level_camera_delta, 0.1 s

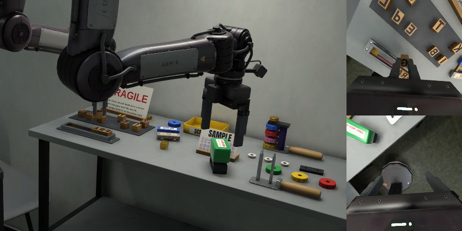R 143 357 1033, 0 100 0, 55 0 -84, 110. L -195 461 1447, 0 100 1, 99 0 17, 19. Base. Camera 1329, 3 30 95, 100 -9 0

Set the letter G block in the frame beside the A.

R500500500500500500500 L476505474500547500481 B500500500
